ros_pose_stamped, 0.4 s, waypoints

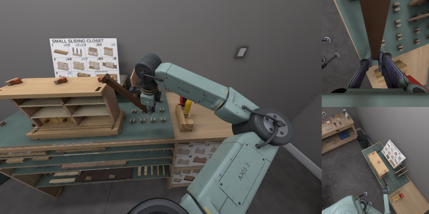R 666 25 168, 29 5 -96, 93 -26 26, 13. Base. Camera 243 -5 510, 80 -4 -60, -6 -100 0
pose: {position: {x: 0.6665, y: 0.0255, z: 0.1679}, orientation: {x: 0.783, y: 0.604, z: 0.129, w: 0.069}}
gripper: {position: 0.0133}
base: {forward: 0.0000, left: 0.0000, turn_left: 0.000}

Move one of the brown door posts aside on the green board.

pose: {position: {x: 0.6671, y: 0.0334, z: 0.1622}, orientation: {x: 0.868, y: 0.486, z: 0.104, w: 0.017}}
gripper: {position: 0.0001}
base: {forward: 0.0000, left: 0.0002, turn_left: 0.000}
